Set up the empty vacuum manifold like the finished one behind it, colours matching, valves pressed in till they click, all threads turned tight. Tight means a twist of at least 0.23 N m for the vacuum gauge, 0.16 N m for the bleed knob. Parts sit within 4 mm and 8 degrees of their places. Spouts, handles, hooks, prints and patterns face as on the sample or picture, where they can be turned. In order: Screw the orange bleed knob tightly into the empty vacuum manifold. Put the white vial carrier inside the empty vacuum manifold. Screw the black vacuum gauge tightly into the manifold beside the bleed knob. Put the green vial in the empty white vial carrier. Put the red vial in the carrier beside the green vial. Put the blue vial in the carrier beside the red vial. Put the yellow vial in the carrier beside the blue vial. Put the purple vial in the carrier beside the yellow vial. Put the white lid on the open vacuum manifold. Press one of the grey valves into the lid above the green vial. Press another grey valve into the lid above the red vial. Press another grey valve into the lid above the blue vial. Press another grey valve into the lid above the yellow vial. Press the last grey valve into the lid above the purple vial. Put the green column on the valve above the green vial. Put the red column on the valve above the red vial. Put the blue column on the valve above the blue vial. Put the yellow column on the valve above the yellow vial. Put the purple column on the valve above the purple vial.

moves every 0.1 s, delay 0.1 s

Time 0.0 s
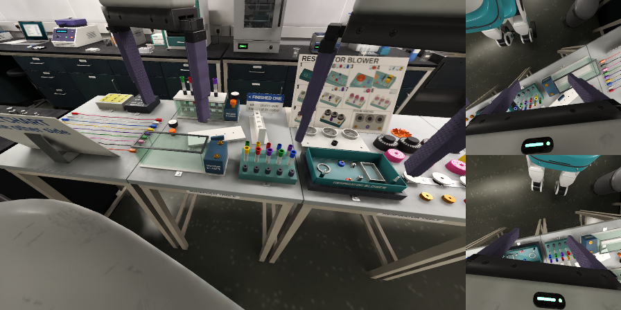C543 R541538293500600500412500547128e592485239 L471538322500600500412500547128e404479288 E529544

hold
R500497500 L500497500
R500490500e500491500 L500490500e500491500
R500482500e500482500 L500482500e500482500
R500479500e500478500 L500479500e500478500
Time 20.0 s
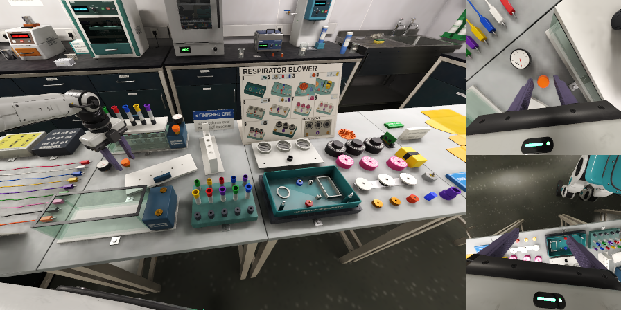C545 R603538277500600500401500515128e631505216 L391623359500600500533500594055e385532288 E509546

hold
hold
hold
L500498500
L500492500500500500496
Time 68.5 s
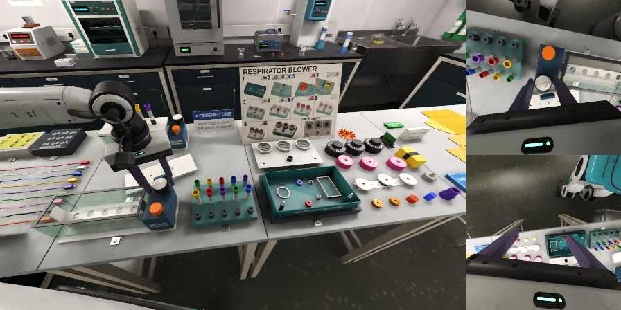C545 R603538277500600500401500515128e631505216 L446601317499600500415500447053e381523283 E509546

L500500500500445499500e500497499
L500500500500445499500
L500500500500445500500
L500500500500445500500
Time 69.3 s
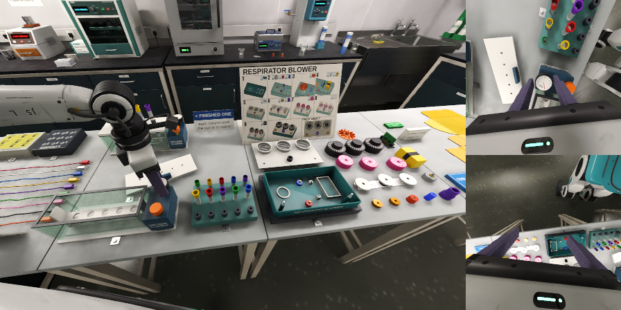C545 R603538277500600500401500515128e631505216 L446601318500600500560500420053e381522283 E509546

L500500500500445500500e501497500
L500500500500445500500
L500500500500445500500
L500500500500445500500
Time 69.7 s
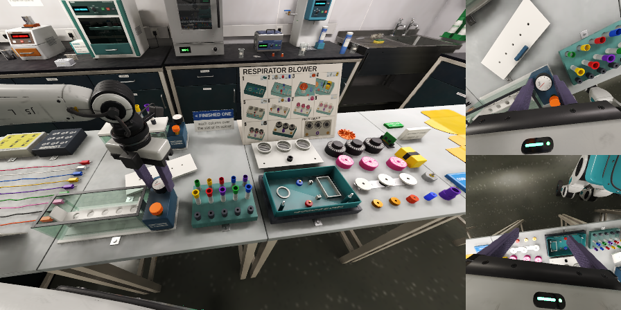C545 R603538277500600500401500515128e631505216 L446601317500600500600500492053e381521282 E509546

L500500500500445500500e501496500
L500500500500445500500
L500500500500445500500
L500500500500445500500
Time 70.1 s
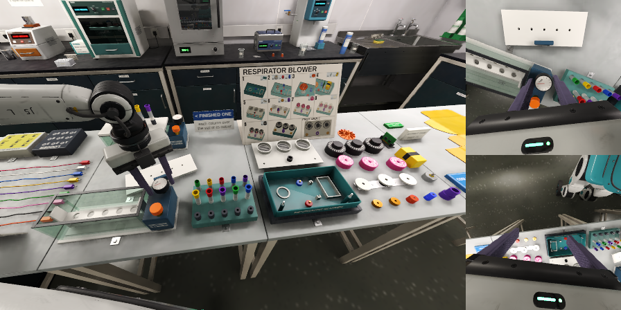C545 R603538277500600500401500515128e631505216 L446601317500600500573500568053e381520282 E509546

L500500500500445500500e501497500
L500500500500445500500
L500500500500449500500
L500500500499469500500
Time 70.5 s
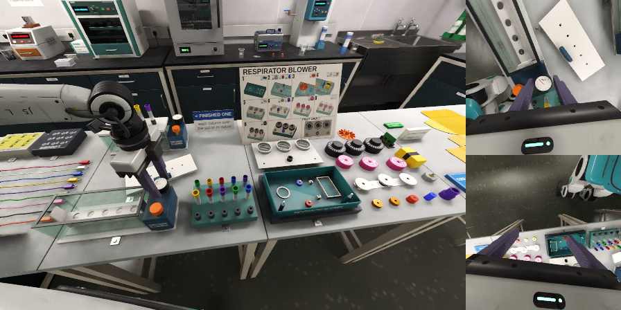C545 R603538277500600500401500515128e631505216 L446601317501600500499500600053e381520282 E509546

L500500500499489500500
hold
L500500500500500500486
hold
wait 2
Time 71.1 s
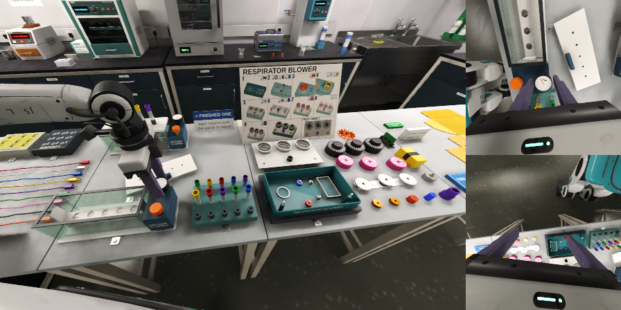C545 R603538277500600500401500515128e631505216 L446601317501600500480500598053e381520282 E509546

hold
hold
L500500500500504500500
L500500500500523500492e502498501
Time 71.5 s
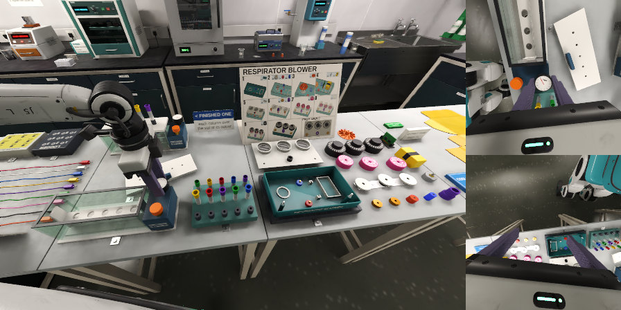C545 R603538277500600500401500515128e631505216 L446601317501600500480500598044e381520282 E509546

L500500500500544500500
L500500500501553500500
L500500500501555500500e500501500
L500500500500555500500
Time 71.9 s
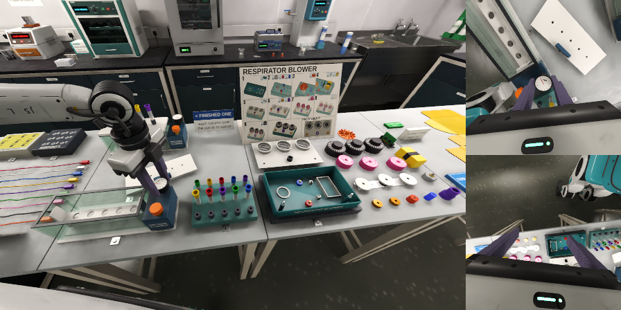C545 R603538277500600500401500515128e631505216 L446601317500600499534500594044e381520282 E509546

L500500500500555500500
L500500500500555500500e498500499
L500500500500555500500
L500500500500555500500
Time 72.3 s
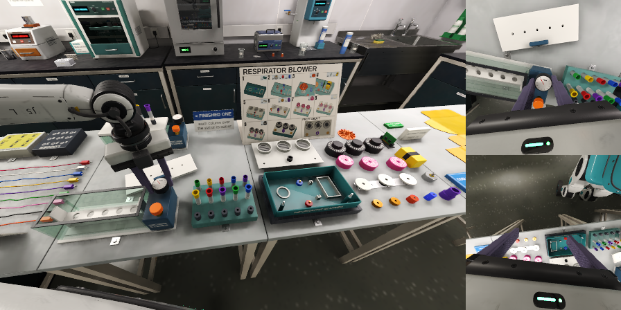C545 R603538277500600500401500515128e631505216 L446601317500600499593500537044e381521283 E509546

L500500500500555499500
L499500500500555499500e500500499
L499500500500555499500
L499500500500554499500
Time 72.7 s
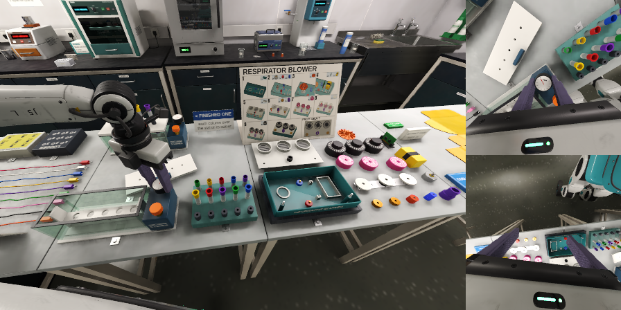C545 R603538277500600500401500515128e631505216 L446601317499600500590500456044e381521283 E509546

L499500500500554500500
L499500500500555500500e499500499
L499500500500555500500
L499500500499555500500
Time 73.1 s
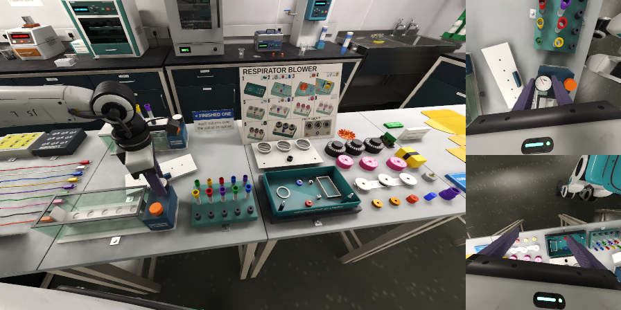C545 R603538277500600500401500515128e631505216 L446601317499600500529501404044e381522283 E509546

L499500500499555500500e500501500
L499500500499555500500
L499500500499555500500
L499500501500555500500e500501500
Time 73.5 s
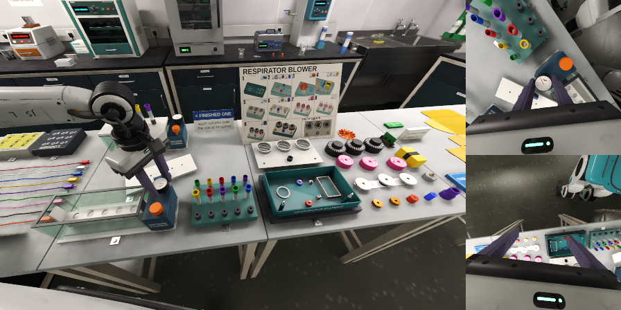C545 R603538277500600500401500515128e631505216 L446601317500600501448500414044e381523282 E509546

L499500501500555500500
L499500501500555500500
L499500501500555500500e501498500
L499500501500555501500
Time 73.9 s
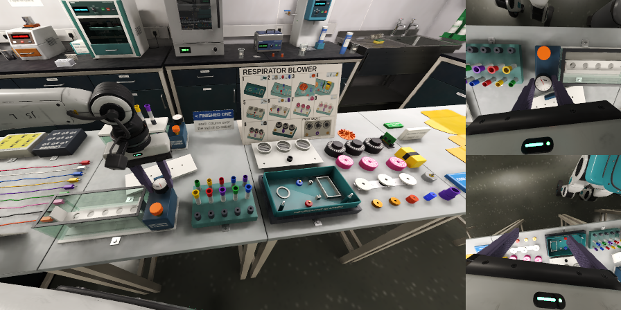C545 R603538277500600500401500515128e631505216 L446602317500600501402501481044e380524282 E509546

L500500501500555501500
L500500501500554500500
L500500501500551500500
L500500501500532500500
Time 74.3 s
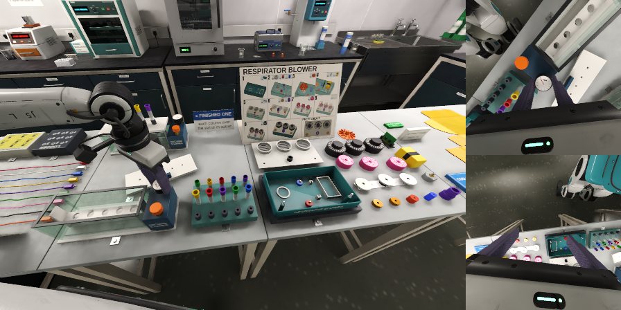C545 R603538277500600500401500515128e631505216 L446602317501600500420501559044e380524282 E509546

L500500501500511500500
hold
hold
L500500501500500500510
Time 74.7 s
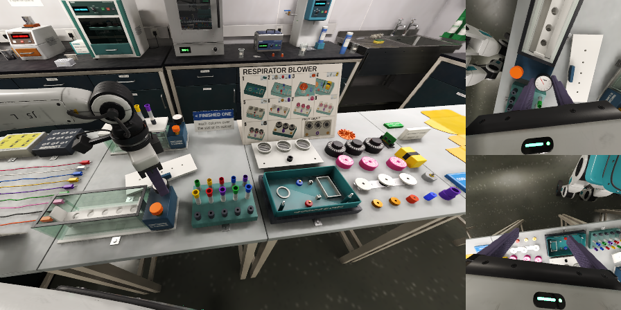C545 R603538277500600500401500515128e631505216 L446602317501600500440501580044e380525282 E509546

L500500501500500500509
hold
hold
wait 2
L500500499500487500500e501496500
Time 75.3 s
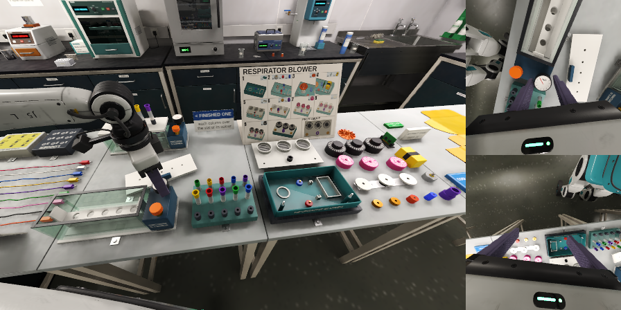C545 R603538277500600500401500515128e631505216 L446602318501600500440500580053e380525282 E509546

L500500499500466500500
L500500500500451500500
L500500500500447500500
L500500500500446500500e502497501
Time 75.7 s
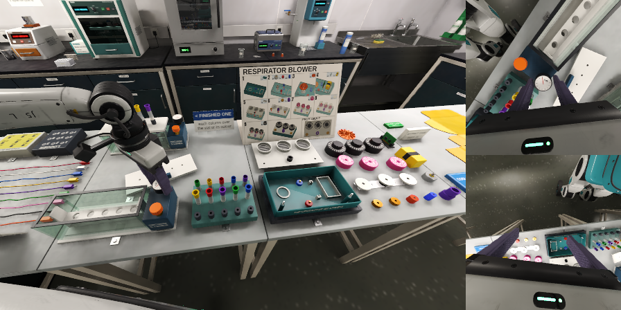C545 R603538277500600500401500515128e631505216 L446602317501600500411500547053e380524282 E509546

L500500500500446500500
L500500500500446500500
L500501499499446500500e501499501
L500500500500446500500
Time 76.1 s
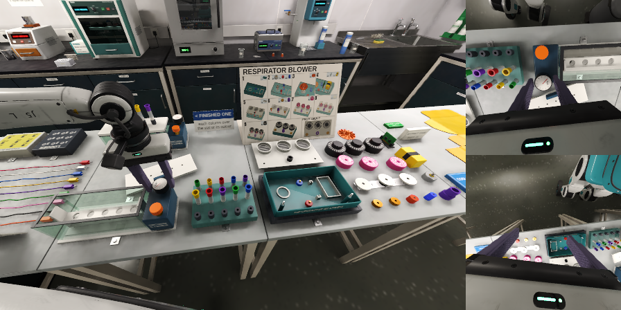C545 R603538277500600500401500515128e631505216 L446602317500600501406500467053e380523282 E509546

L500499500500446500500
L500500500500446500500e502497501
L500500500500446500500
L500500500500446500500
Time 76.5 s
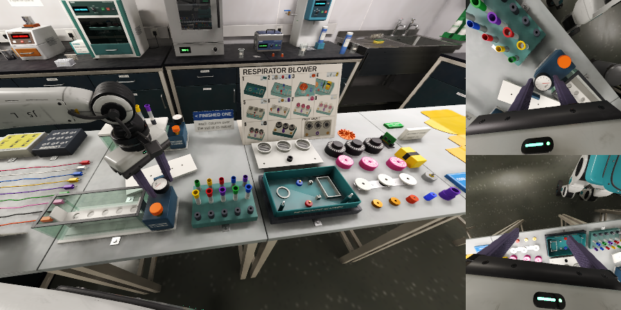C545 R603538277500600500401500515128e631505216 L446602317500600500460500408053e381523283 E509546

L500500500500446500500
L500500500500446500500e499497499
L500500500500446500500
L500500500500446500500
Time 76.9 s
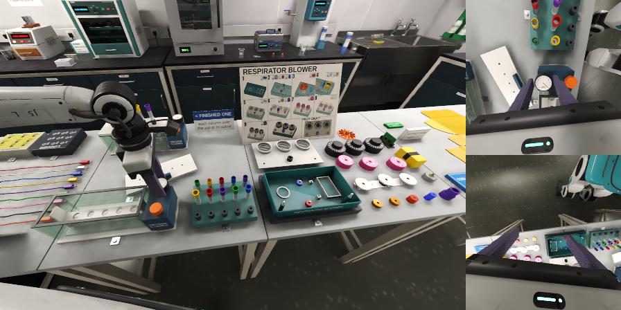C545 R603538277500600500401500515128e631505216 L446602317500600500539500408053e381522283 E509546

L500501500500446500500e499498499
L500500500500446500500
L500499500500447500500
L500500500500447500500e501498500
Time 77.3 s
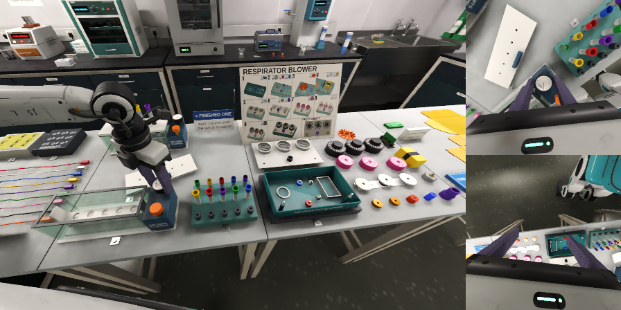C545 R603538277500600500401500515128e631505216 L446602317500600499594500466053e381521283 E509546

L500500500500446500500
L500500500500446500500
L500500500500446501500e500498500
L500500500500446501500
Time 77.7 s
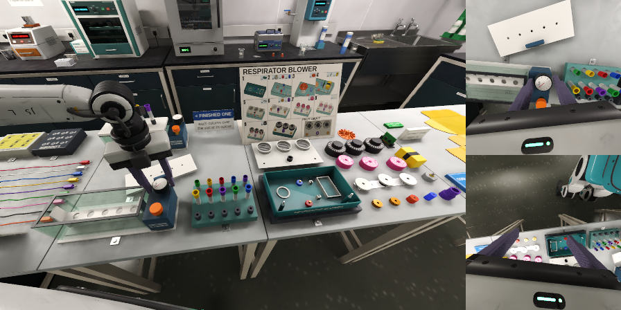C545 R603538277500600500401500515128e631505216 L446602317501600499589500545053e381521282 E509546

L500500500500446500500
L500500500500446500500e499498499
L500500500500446500500
L500500500500458500500
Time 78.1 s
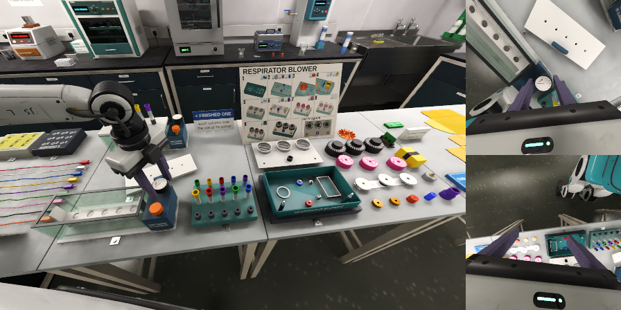C545 R603538277500600500401500515128e631505216 L446602317500600500528500596053e381520282 E509546

L500500500500480500500
hold
hold
L500500500500501500486
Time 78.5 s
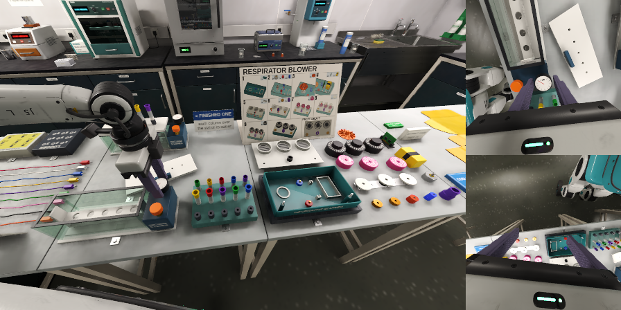C545 R603538277500600500401500515128e631505216 L446602317500600500490500599053e381520282 E509546

hold
L500500500500500500500
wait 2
L500500500500500500492
L500500500500512500500e501497500
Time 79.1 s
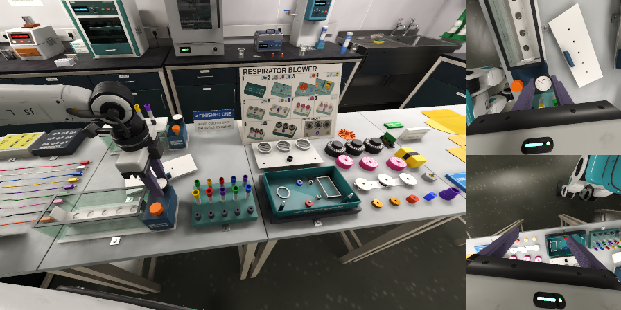C545 R603538277500600500401500515128e631505216 L446602317500600500490500600044e381520282 E509546

L500500500500534500500
L500500500500549500500
L500500500500553500500
L500500500500553500500e501499501
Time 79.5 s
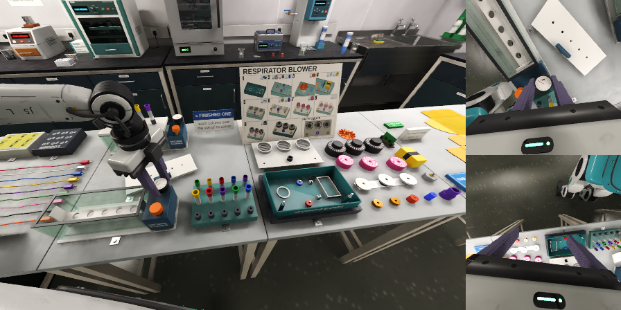C545 R603538277500600500401500515128e631505216 L446601317500600500533500594044e381520282 E509546

L500500500500554500500
L500500500500554500500
L500500500500554500500
L500500500500554500500e500500500
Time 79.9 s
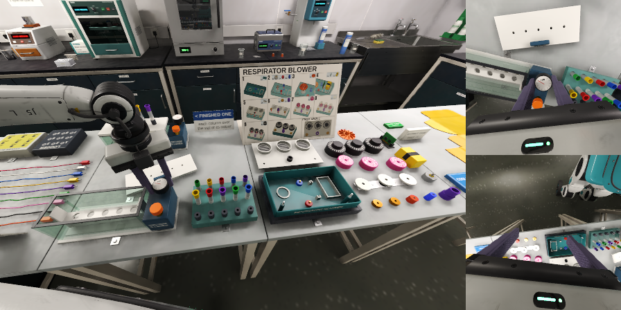C545 R603538277500600500401500515128e631505216 L446602317500600500591500541044e381521283 E509546

L500500500500554500500
L499500500500554500500
L499500500500553500500e500500500
L499500500500553500500
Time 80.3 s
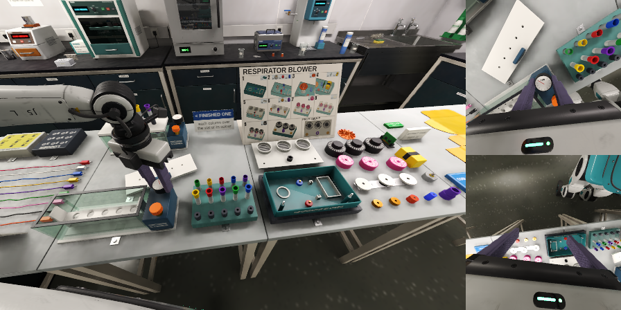C545 R603538277500600500401500515128e631505216 L446602317500600500592500461044e381522283 E509546

L499500500500554500500
L499500500500554500500
L499500500500554500500e499500499
L499500500500554500500
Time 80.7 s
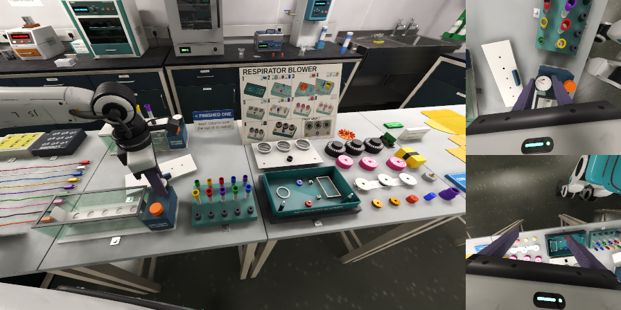C545 R603538277500600500401500515128e631505216 L446602317500600500535500406044e381523283 E509546

L499500500500554500500
L499500500500554500500e499500499
L499500500500554500500
L499500501500554500500
